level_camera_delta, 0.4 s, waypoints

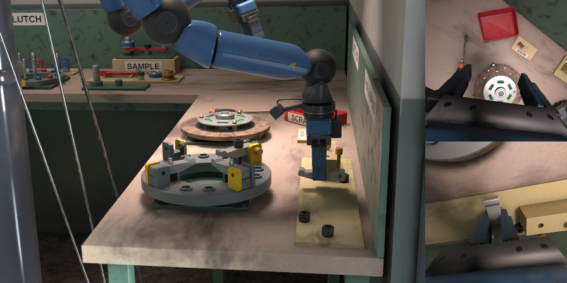R 214 465 1363, 3 100 0, 14 0 99, 22. L 115 267 1914, 32 95 2, 23 -5 -97, 94. Base. Camera 511, -1 28 96, 100 2 0

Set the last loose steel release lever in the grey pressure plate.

R438448516500436500478 L499499500500500500500 B500500500
